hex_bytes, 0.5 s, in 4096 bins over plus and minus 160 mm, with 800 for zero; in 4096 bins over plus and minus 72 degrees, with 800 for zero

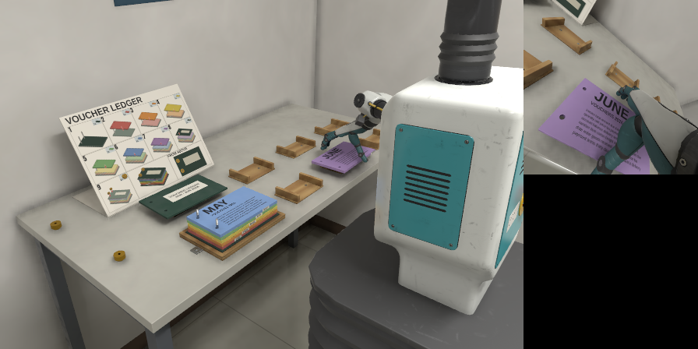R 262 617 1340, -4 100 -1, -77 -3 63, 96, tips 15 -33 110, 21 126 110, 4 127 111, -12 127 108, -30 122 87. Base. Camera 651, -1 45 89, 100 2 0

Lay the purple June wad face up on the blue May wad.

7FA7FA855800800800000800800800800800800800800800800800800800800800800800800
